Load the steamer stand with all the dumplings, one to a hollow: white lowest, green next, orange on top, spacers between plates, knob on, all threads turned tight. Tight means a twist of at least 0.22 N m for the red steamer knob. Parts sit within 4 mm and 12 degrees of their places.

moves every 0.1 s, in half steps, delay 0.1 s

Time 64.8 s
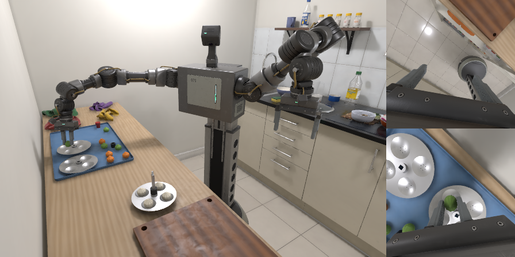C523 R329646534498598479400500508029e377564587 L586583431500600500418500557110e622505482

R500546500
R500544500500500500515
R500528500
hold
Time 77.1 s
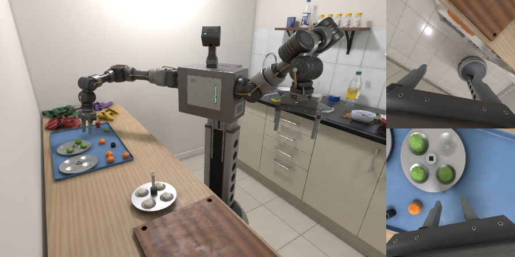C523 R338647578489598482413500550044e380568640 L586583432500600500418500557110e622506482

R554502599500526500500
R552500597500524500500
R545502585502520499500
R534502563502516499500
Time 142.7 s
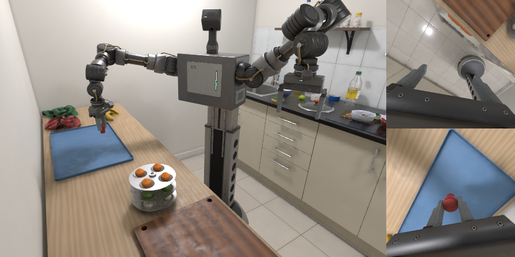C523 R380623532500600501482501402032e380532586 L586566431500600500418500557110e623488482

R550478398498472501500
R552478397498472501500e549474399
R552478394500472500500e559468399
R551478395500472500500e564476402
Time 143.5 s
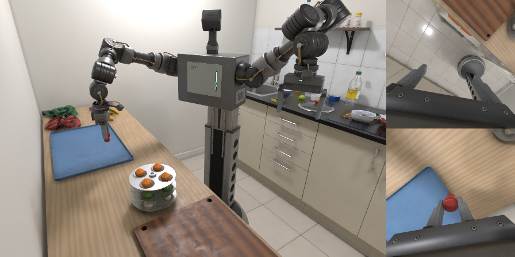C523 R400614491500600501520501402032e400525550 L586566431500600500418500557110e623488482

R516490463
hold
R498500501500500500500
hold
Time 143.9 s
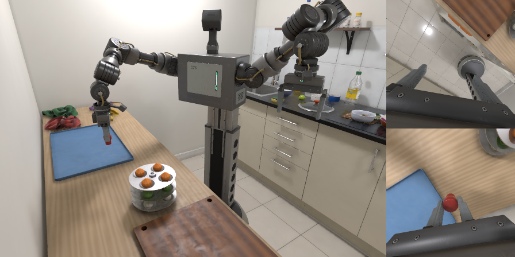C523 R405613482500600500528500404032e408525542 L586566431500600500418500557110e623488482

B500500501
B500500508
B500500523
L503500500 B500500540
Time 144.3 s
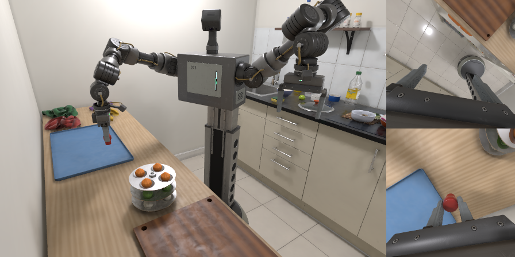C523 R405613482500600500529500404032e408525541 L586566432500600500418500557110e623488483

R504498499e507492496 L507500502 B500500554
R506498498 B500500564
R506498498 B500500571
B500500573
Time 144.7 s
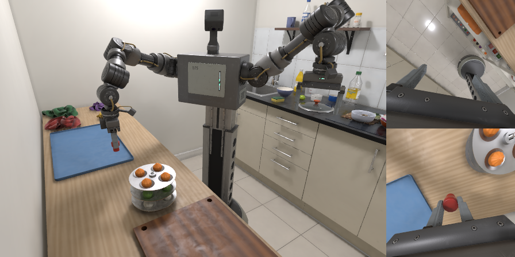C523 R421613464500600500542500409032e416524524 L608566441500600500410500544110e637488497

B500500570
L498498501 B500500563
B500500553
B500500539
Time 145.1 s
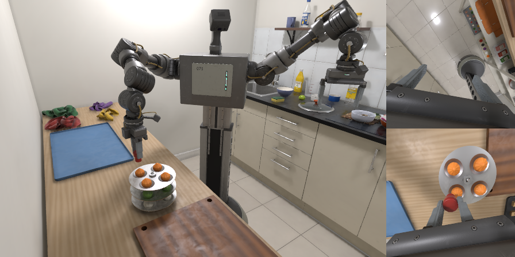C523 R452613442500600500561500421032e435524498 L639566462500600500403500523110e656488524

R497500503 B500500523
R494500502 L494498499
R493500501 L492498496
L493498498
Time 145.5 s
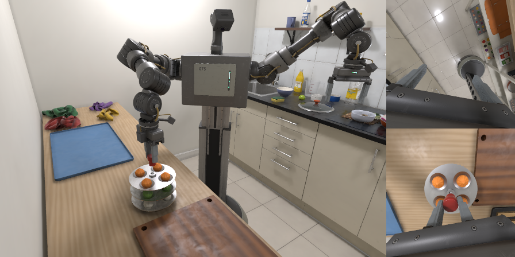C523 R461613438500600500566500425032e439524494 L647566468500600500402500517110e658488530

hold
hold
hold
hold
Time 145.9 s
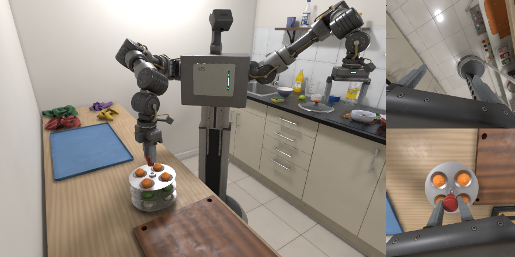C523 R459613438500600500565500424032e438524494 L645566467500600500402500518110e658488529

hold
hold
R500512497
R503522497
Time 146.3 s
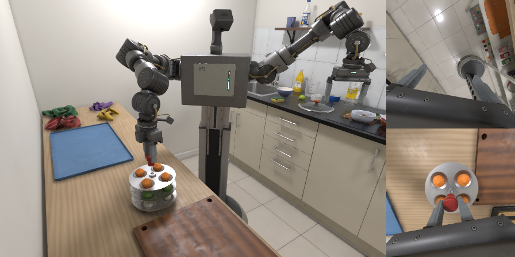C523 R460613438500600500565500424032e438524494 L645566467500600500402500518110e658488529

R503526497
R502522499
R500520500
R498520501
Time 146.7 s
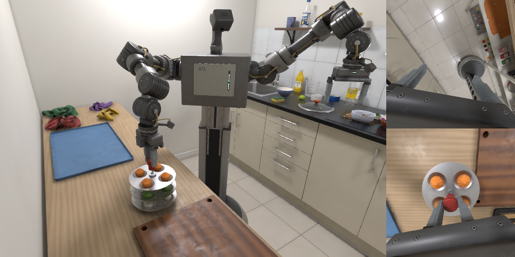C523 R460617438500600500565500424032e439527493 L646566467500600500402500518110e658488529

R498518501
R500516500500508500500
R500514500500546500500
R500514500500588500500
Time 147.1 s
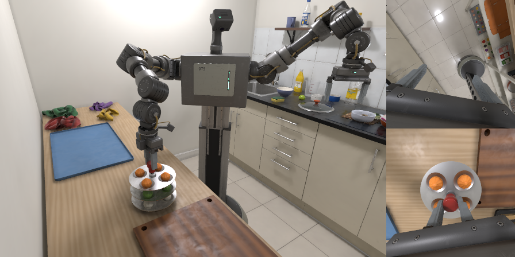C523 R460620438500600500564500423032e438529493 L646566468500600500402500518110e658488529

R499510498502612499500
R497504500502618499500
R497504500500618500500e497516497
R497504500501618502500e502504499
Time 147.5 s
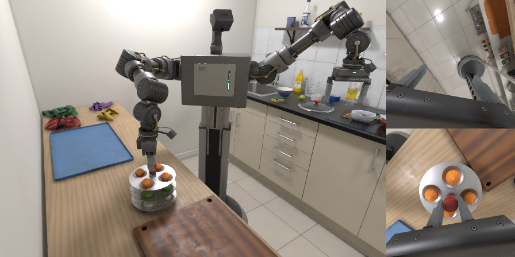C523 R460621438501600500499500400032e436534492 L646566468500600500402500518110e658488529

R497504500501618502500e500502500
R497504500500618500500e502500499
R497504500500618500500e500500500
R497504500500618500500e502502499
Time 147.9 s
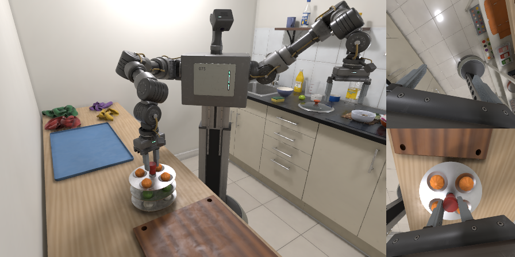C523 R460621438500600499418500442032e436534492 L646566468500600500402500518110e658488529

R497504500500616500500e502502499
R497504500500616500500e500500500
R497504500500616500500e500502500
R497504500500618500500e500502500
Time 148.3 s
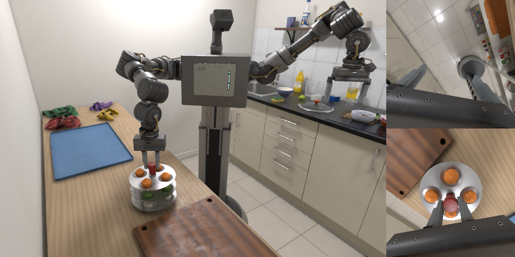C523 R460621438500600499401500511032e436534492 L646566468500600500402500518110e658488529

R497504500500618500500e500502500
R497504500500618500500e497506500
R497504500500616500500e500500500
R497504500500618500500e500500500
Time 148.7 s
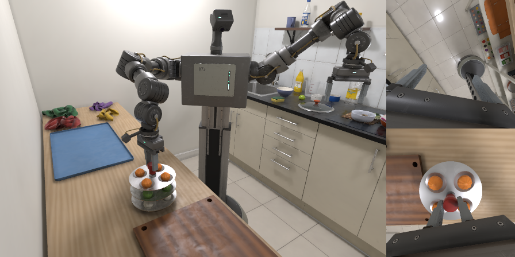C523 R460621438500600500441500581032e436535492 L646566468500600500402500518110e658488529

R497504500500618500500e498500501
R497504500500620500500e498500501
R496502501500618500500e500498500
R496502501500616500500
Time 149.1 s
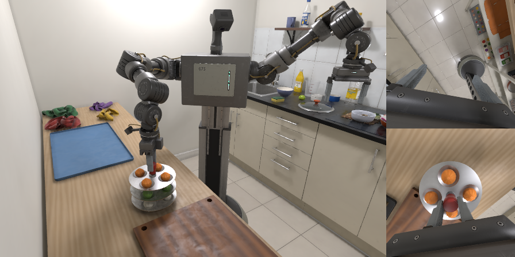C523 R460621438500600500521500598032e437534492 L646566468500600500402500518110e658488529

R496502501500618500500e497504500
R496502501500618500500e498498501
R496502501500618500500e500498500
R496502501500610500500e500498500
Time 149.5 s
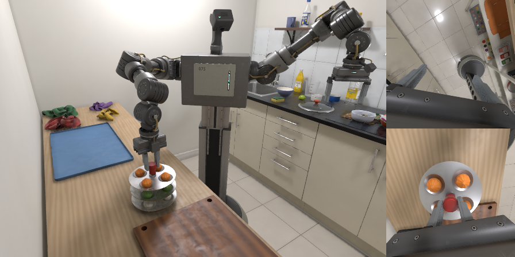C523 R460621438500600500587500550032e437535492 L646566468500600500402500518110e658488529

R496502501500572500500
hold
R497502500500506500500
hold
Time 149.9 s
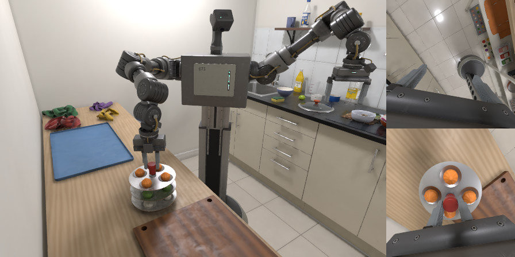C523 R460621438500600500600500500032e436535492 L646566468500600500402500518110e658488529

R496502501501500502510
R496502501501500502508
hold
R500500500
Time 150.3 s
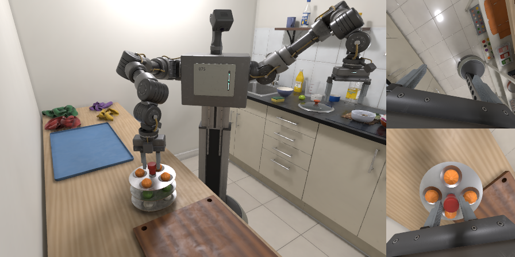C523 R460622438500600501600500500042e437535492 L646566468500600500402500518110e658488529

R500500500499492498500
R501498502499454498500
R500498500500412500500e508474504
R500500500500390500500
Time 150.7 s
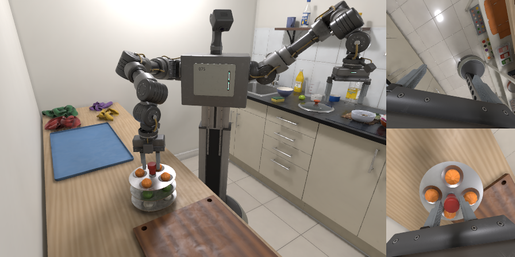C523 R460622438500600500599500512040e436534492 L645566467500600500402500518110e658488529

R500500500500386500500
R500498500500386500500e504488502
R500498500500386500500e500500500
R500500500500386500500
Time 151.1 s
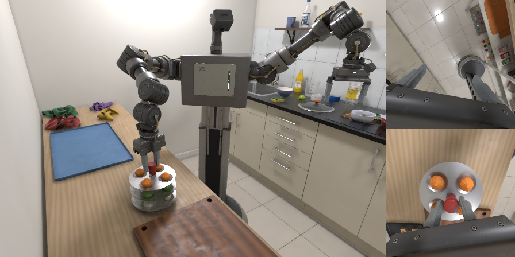C523 R460622438500600500560500580040e439530492 L646566467500600500402500518110e658488529

R500502500500386500500e498500501
R500500500500386500500e496504501
R500500500500386500500
R500500500500386500500e500494503
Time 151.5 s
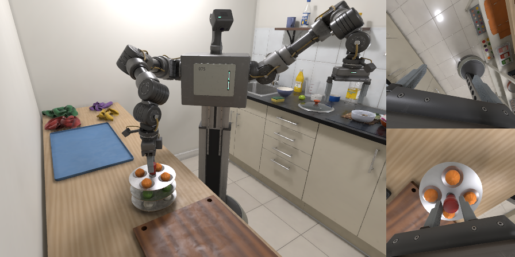C523 R460622438500600500483500599040e438530492 L645566467500600500402500518110e658488529

R500500500499386498500e496500501
R498500501500384500500e493506501
R498500501500386500500e497504500
R500500500500386500500
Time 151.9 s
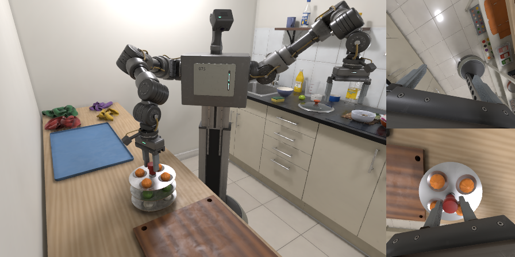C523 R460622438500600500411500545040e438530492 L645566468500600500402500518110e658488529

R500500500500386500500e501496502
R503498500500384500500e500502500
R500498500500386500500e497504500
R499500498499384498500e497502500
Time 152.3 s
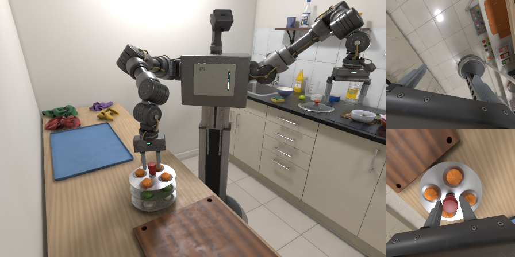C523 R460622438500600500403500476040e438530492 L646566468500600500402500518110e658488529

R498500501500384500500e497504500
R498500501500386500500e500502500
R500500500500386500500
R500500500500386500500e504496499
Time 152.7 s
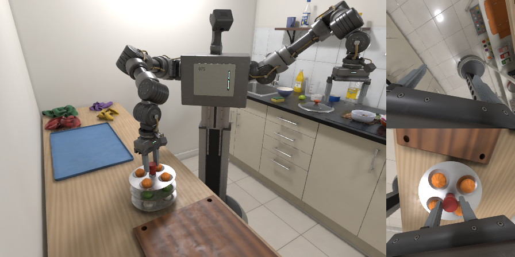C523 R460622438500600500452500412040e438530493 L645566467500600500402500518110e658488529

R501498502500394500495
R500500500500430500500
hold
R498500501502496499495
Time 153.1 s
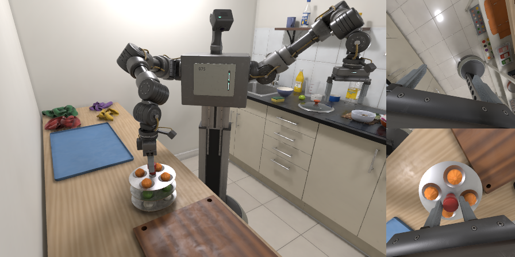C523 R460622438500600500519500402035e439528493 L645566467500600500402500518110e658488529

hold
R500500500500500500495
hold
R500500500500500500495
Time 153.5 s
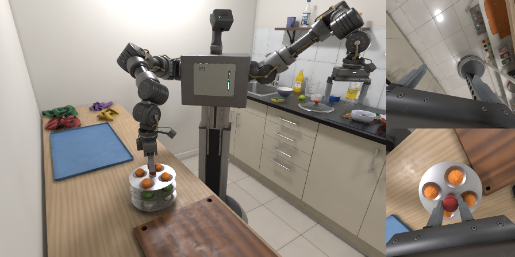C523 R460622438501600500522500402033e439528493 L645566467500600500402500518110e658488529

R500500500500508500500
R500500500500546500500
R500500500500590500500
R500500500500614500500
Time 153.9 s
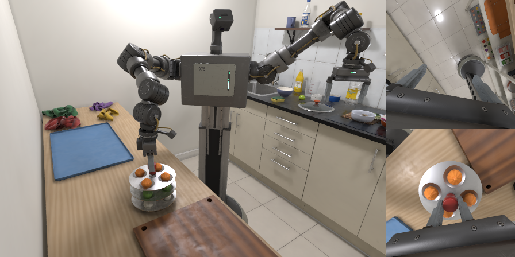C523 R460622438500600500510500400033e439529493 L645566468500600500402500518110e658488529

R500500500500616500500
R500500500500616500500
R499500498500616500500e492518499
R499500498500616500500e497506500
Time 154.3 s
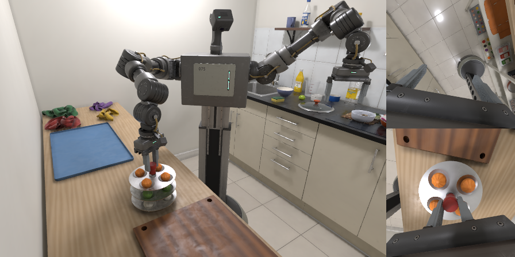C523 R460622438500600500426500432033e436535492 L645566468500600500402500518110e658488529

R499500498500616500500e498498501
R497500497500618500500e498500501
R497500497500618500500e498498501
R497500497498616501500e500498500
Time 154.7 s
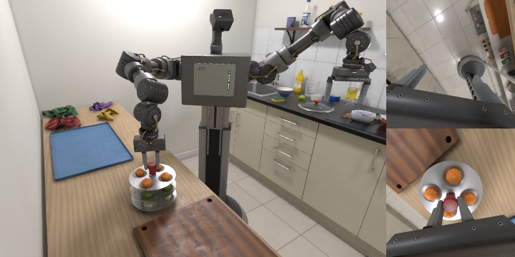C523 R460622438501600500400501499033e436535492 L646566468500600500402500518110e658488529

R497500497498616501500e498498501
R496498498498618501500e498498501
R495498497500618500500e504496499
R495498497500618500500e504494499
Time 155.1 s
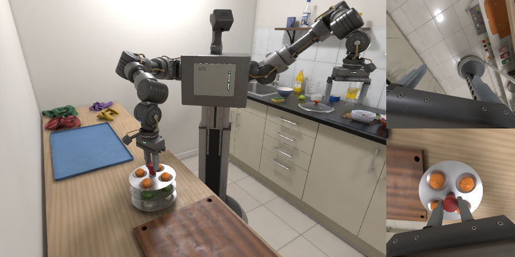C523 R461622438500600500432501573033e436535492 L646566468500600500402500518110e658488529

R494498499500616503500e504498499
R494498499500616503500e502502499
R494498499501616502500e503498500
R494498499500616500500e504494499
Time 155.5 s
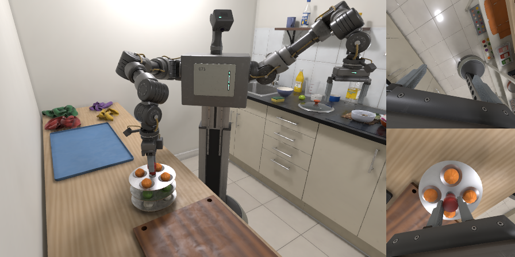C523 R461622438500600500519500598033e436535492 L646566467500600500402500518110e658488529

R496498501501618502500e503498500
R494498502501618502500e502502499
R494498502501618502500e498500501
R494498502500618500500e500496500
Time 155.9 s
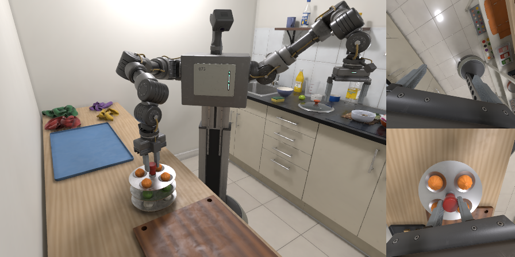C523 R461622437500600500580500561033e436535492 L646566467500600500402500518110e658488529

R497498503500616500500e504494499
R497498503500616500500
R497498503500608500500
R497498503502570499500
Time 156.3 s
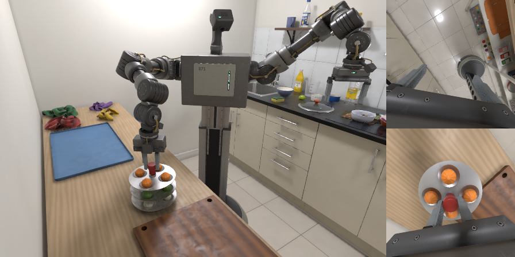C523 R460622437500600500596500472033e436537492 L645566467500600500402500518110e658488529

R497498503502528499500
R498498504500506500500
hold
hold
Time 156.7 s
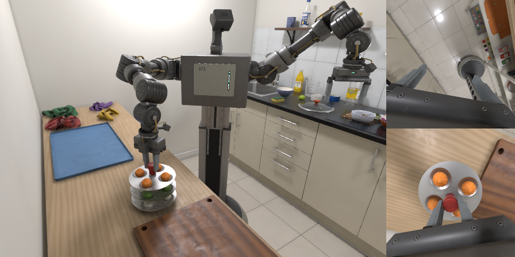C523 R460622437500600500587500451033e435538492 L646566467500600500402500518110e658488529

R498498504501498502510
R498498504500498500508
R498498501500498500500
hold
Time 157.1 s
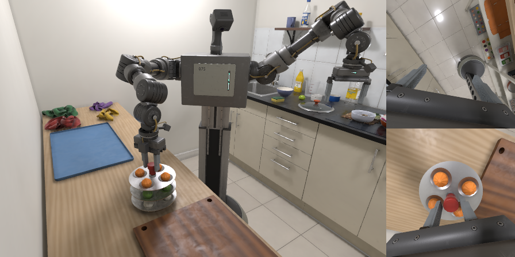C523 R460622438500600500587500452043e435537492 L646566467500600500402500518110e658488529

R500500500500492500500
R500500500500454500500
R500500500500412500500e508478501
R501500502500388500500
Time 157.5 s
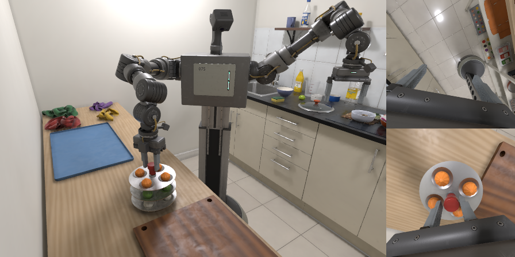C523 R460622438500600500593500463041e436537492 L645566467500600500402500518110e658488529

R501498502500384500500
R500500500500384500500
R499500498500384500500
R498500501500384500500
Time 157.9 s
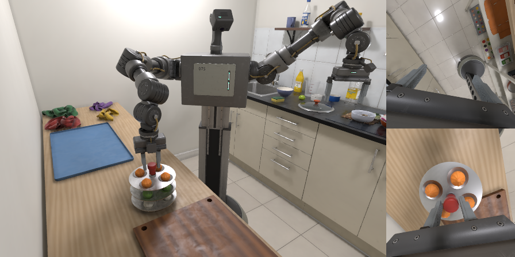C523 R460622438500600500591500542041e438532492 L645566468500600500402500518110e658488529

R500498500500384500500e504490502
R501500502500384500500e500500500
R500500500500384500500e498500501
R498500501500384500500e500498500
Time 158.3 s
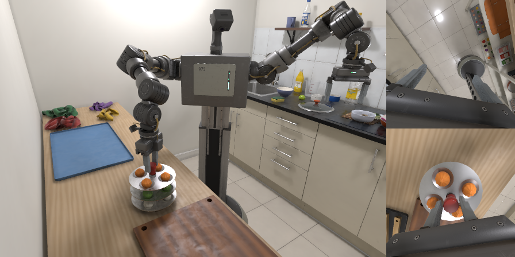C523 R460622438500600500520500598041e438530492 L646566468500600500402500518110e658488529

R500500500500384500500e498500501
R500498500500384500500e498500501
R500500500500386500500e498500501
R500500500500384500500e498498501
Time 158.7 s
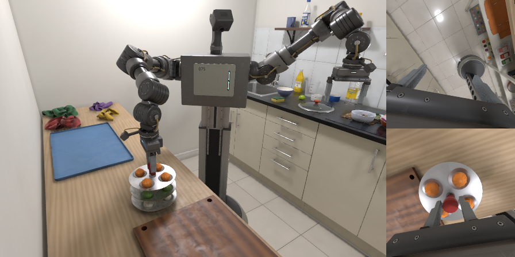C523 R460622438500600500450500587041e438530492 L645566467500600500402500518110e658488529

R500500500500384500500e497504500
R500500500500384500500
R500500500500384500500e498500501
R500498500500384500500e498500501
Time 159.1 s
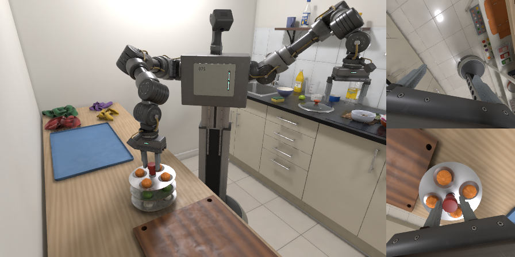C523 R460622438500600500401500512041e439529492 L645566467500600500402500518110e658488529

R498500501500384500500e496502501
R500500500500384500500e500498500
R500500500502382499500e500500500
R500500500502384499500e500502500
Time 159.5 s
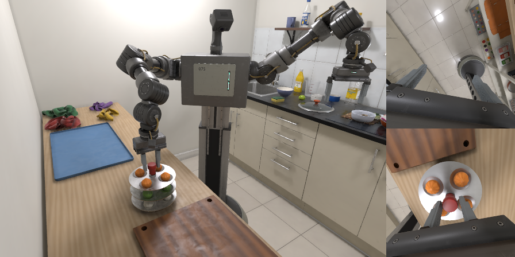C523 R460622438500600500418500442041e438530493 L645566467500600500402500518110e658488529

R500500500500384500500e500502500
R500500500500384500500e498502501
R500498500500392500495
R498500501500430500500
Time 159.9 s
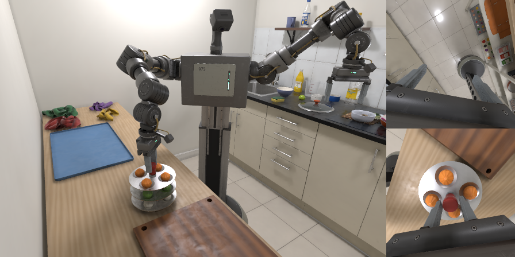C523 R460622438500600500487500401041e438530492 L645566467500600500402500518110e658488529

R500500500500472500495
hold
R500498500500500500495
hold
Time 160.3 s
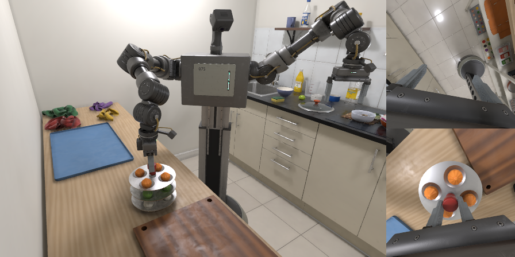C523 R460622438500600500518500402033e439529492 L645566467500600500402500518110e658488529

R500498500500508500495
R500498500500546500500
R500498500500588500500
R500498500500612500500
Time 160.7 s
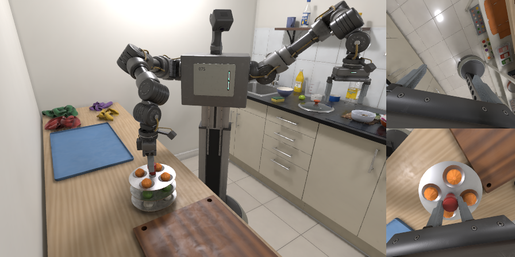C523 R460622438500600500497500400033e438531492 L645566467500600500402500518110e658488529

R500498500499618498500
R500498500499616498500
R499498498500616500500e494512499
R499498498500616500500e502500499
